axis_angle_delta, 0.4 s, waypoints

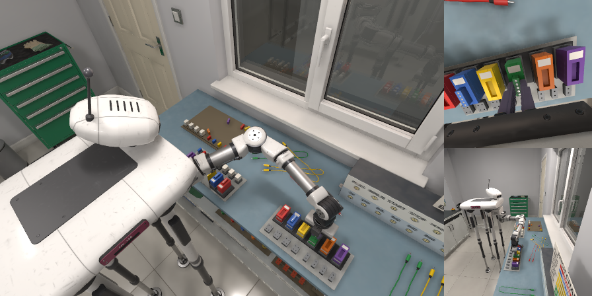R 501 -509 89, 0 0 -100, -1 -100 0, 11. Base. Camera 6 -587 1127, 43 51 -75, 67 -73 -10

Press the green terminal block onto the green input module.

position: 0.0 0.0 0.1; rotation: -0.07 1.00 0.01 0.5; gripper: 2.6
base: 0.0 0.0 0.0
